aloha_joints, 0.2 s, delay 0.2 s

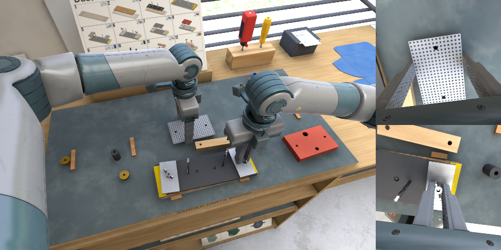R joints 54 31 -69 129 -114 109 89, 430 -111 59, 1 0 -100, 0 -100 0, 13. L joints 82 17 -101 93 82 -78 -12, 591 17 39, 0 0 -100, 100 0 0, 87. Torso joints 762. Base. Camera 161 124 632, 59 -16 -79, -26 -96 0
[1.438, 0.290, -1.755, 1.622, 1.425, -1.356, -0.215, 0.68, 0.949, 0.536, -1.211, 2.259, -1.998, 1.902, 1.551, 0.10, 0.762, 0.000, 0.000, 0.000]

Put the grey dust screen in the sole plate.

[1.439, 0.290, -1.755, 1.621, 1.425, -1.356, -0.215, 0.59, 0.945, 0.537, -1.207, 2.258, -1.999, 1.903, 1.572, 0.36, 0.762, 0.000, 0.000, 0.000]
